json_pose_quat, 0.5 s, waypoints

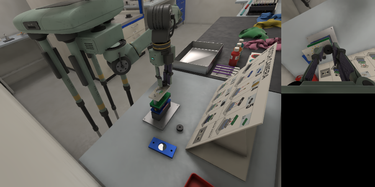R 520 -77 172, 0 0 -100, 51 86 -1, 26. Base. Camera 722 -530 532, -46 62 -64, 86 48 -16
{"arm": {"position": [0.520, -0.077, 0.172], "rotation": [0.000, -0.263, -0.965, 0.003], "gripper": 0.026}, "base": [0.000, 0.000, 0.000]}

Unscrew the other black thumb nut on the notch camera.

{"arm": {"rotation": [0.002, 0.328, -0.945, -0.001], "gripper": 0.021}}
